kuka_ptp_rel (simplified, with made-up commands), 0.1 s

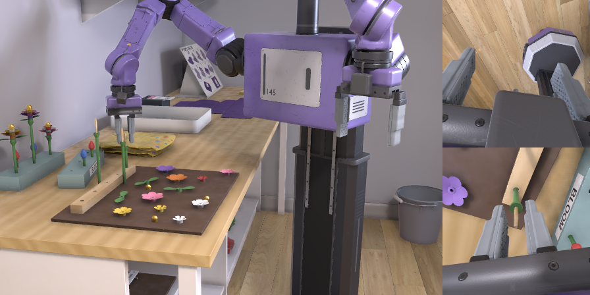R joints 161 49 3 119 101 66 -50, 427 -352 116, 0 0 -100, 87 -50 0, 24. L joints 155 -13 -36 103 49 -78 -21, 455 402 254, 0 0 -100, 0 -100 0, 94. Torso joints 712. Base. Camera 1353 845 484, -72 -64 -26, -67 74 0

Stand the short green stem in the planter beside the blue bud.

R: GRIP(0.0)
